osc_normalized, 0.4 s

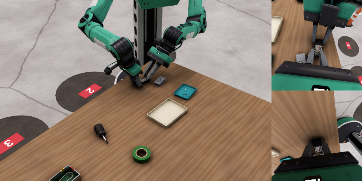R 723 -324 840, -13 31 -94, -93 -36 0, 34. L 705 -264 853, 26 -66 -71, -93 -36 0, 19. Camera 1799 -617 1651, -76 21 -61, 27 96 -2

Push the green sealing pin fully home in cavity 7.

[0.000, -0.001, 0.000, 0.000, 0.000, 0.000, 0.56, -0.018, -0.030, -0.002, 0.000, 0.000, 0.000, 0.53]
